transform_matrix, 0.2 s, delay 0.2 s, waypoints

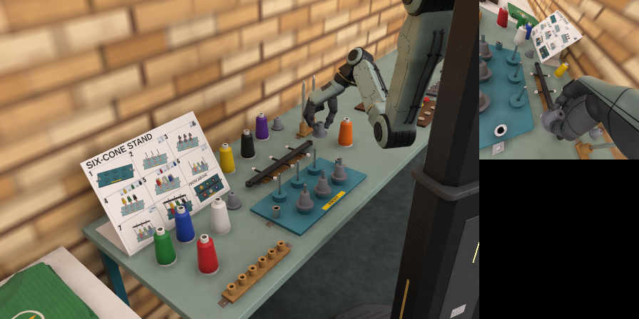R 507 4 967, 2 2 -100, 35 94 3, 22, tips 20 35 149, 31 77 150, 8 77 149, -13 52 68. Base. Camera -668 752 1667, 80 -29 -52, -38 -92 -7
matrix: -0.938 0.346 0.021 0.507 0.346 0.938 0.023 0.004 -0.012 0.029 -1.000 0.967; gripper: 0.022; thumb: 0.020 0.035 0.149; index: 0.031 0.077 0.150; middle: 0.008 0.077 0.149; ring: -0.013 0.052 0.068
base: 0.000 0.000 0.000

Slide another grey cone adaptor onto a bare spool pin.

matrix: -0.934 0.357 0.013 0.445 0.357 0.934 0.031 0.062 -0.001 0.033 -0.999 0.997; gripper: 0.007; thumb: 0.021 0.048 0.146; index: 0.030 0.072 0.149; middle: 0.007 0.072 0.148; ring: -0.013 0.051 0.068
base: 0.001 0.000 0.000
